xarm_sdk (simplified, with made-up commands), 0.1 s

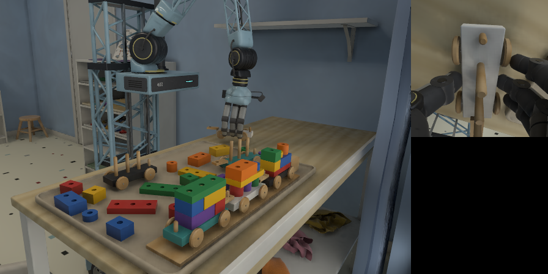R 500 25 59, -6 -3 -100, 32 -95 1, 43, tips 0 -34 176, 30 48 178, 0 32 178, -30 48 178. Base. Camera 1096 -1063 357, -54 80 -26, 82 57 2
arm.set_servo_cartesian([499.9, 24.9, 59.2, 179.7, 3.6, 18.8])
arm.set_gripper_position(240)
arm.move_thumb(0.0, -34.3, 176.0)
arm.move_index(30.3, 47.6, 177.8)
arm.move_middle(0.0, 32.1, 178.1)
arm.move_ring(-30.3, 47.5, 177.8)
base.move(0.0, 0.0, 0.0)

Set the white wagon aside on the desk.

arm.set_servo_cartesian([500.2, 25.0, 46.5, 179.7, 3.5, 18.7])
arm.set_gripper_position(158)
arm.move_thumb(0.0, -26.8, 174.5)
arm.move_index(30.3, 48.3, 178.0)
arm.move_middle(0.0, 19.5, 175.1)
arm.move_ring(-30.3, 48.3, 178.0)
base.move(0.2, 0.0, 0.0)
